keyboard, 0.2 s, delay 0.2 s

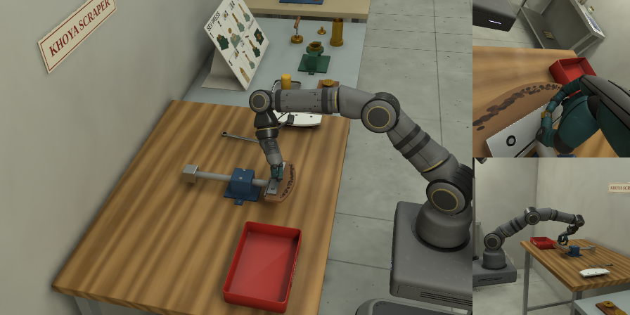R 52 951 1059, 0 100 0, 14 0 -99, 3, tips 14 26 90, 17 47 93, 5 38 53. Base. Camera 1023, -4 63 77, 100 6 0

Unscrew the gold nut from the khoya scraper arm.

> r1 e13 z2 thumb 0 -4 1 index 0 6 3
